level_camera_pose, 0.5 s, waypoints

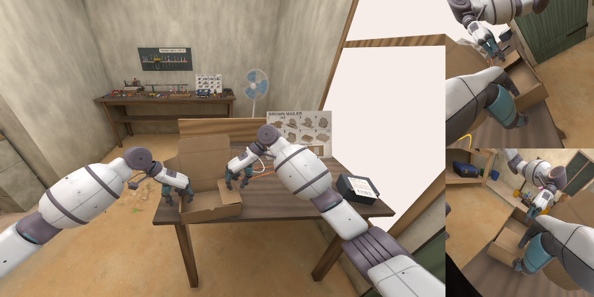R 60 499 508, -6 100 -2, -98 -6 -19, 17, tips 21 32 153, 22 85 155, 9 54 93. L -180 540 462, 0 100 1, -98 0 -19, 30, tips 21 -23 153, 22 -94 154, 9 -54 93. Base. Head 0 31. Camera 1412, 0 52 85, 100 0 0
R515625377494600498402494481017t500500500i500500500m500500500 L455635365500600501402500481030t500500500i500500500m500500500 B500500500 E500500

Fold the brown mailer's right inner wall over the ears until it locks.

R515632378500600499402500481016i500498500 L455638365500600500402500481030m499501504 B501500500 E501500
